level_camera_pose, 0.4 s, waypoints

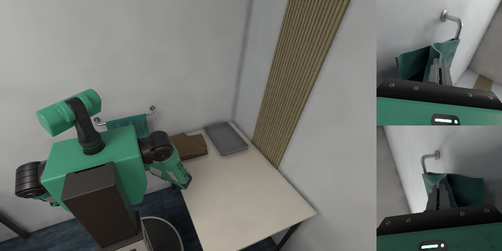R -334 927 1036, 0 -79 62, -28 59 76, 3. L -565 926 956, -8 -80 59, 28 -58 -76, 3. Base. Camera 1080, -2 62 79, 100 2 0
R417732509500421562472559576003 L359732489492420559528442424003 B500500500

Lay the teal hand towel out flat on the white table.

R423706493492443582480582554003 L364706472485442580520419445000
